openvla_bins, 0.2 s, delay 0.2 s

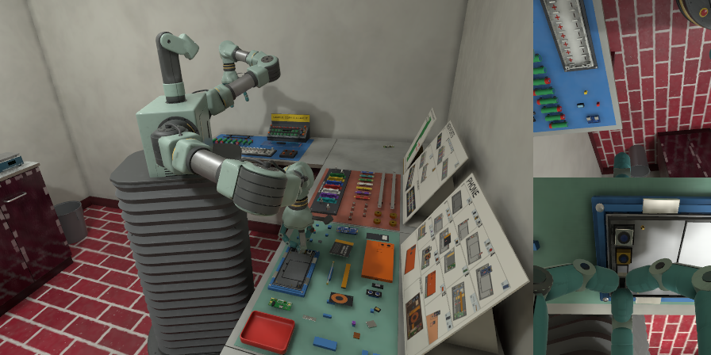R 98 215 1004, 6 91 42, -77 31 -56, 8, tips 0 -12 133, 11 6 133, -10 6 133. L -170 -383 1646, 6 91 42, 4 41 -91, 142, tips 0 82 147, 71 -41 147, -71 -41 147. Base. Camera 1450, -6 -91 -42

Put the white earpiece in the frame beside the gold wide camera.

128 129 128 128 127 126 7 128 128 128 128 128 128 128 128 128 128 128 128 128 128 128 255 128 128 128 128 128 128 128 128 128 128 128 128
